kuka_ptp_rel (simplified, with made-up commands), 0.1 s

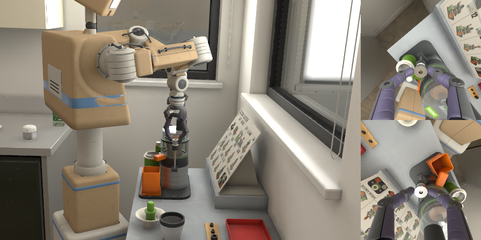R joints 99 -1 -112 93 -67 7 67, 349 -63 1016, 0 0 -100, -46 89 0, 27, tips 0 -22 147, 0 22 147. L joints 102 -2 -126 71 -59 22 -78, 445 110 1015, 0 0 -100, 46 -89 0, 27, tips 0 22 146, 0 -22 147. Torso joints 648. Base. Camera -460 -1454 1525, 49 83 -26, 86 -50 4

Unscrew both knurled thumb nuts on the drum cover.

R: PTP_REL {A1 -0.25, A2 0.14, A3 0.43, A4 0.02, A5 -0.47, A6 -0.19, A7 2.42}
R: GRIP(10.8)
R: SET_thumb({thumb_x 0.0, thumb_y -2.4, thumb_z -0.9})
R: SET_index({index_x 0.0, index_y 1.2, index_z 0.1})
L: PTP_REL {A1 0.13, A2 -0.18, A3 -0.54, A4 -0.13, A5 0.40, A6 0.76, A7 -2.43}
L: GRIP(11.1)
L: SET_thumb({thumb_x 0.0, thumb_y 1.7, thumb_z 0.6})
L: SET_index({index_x 0.0, index_y -2.1, index_z 0.3})
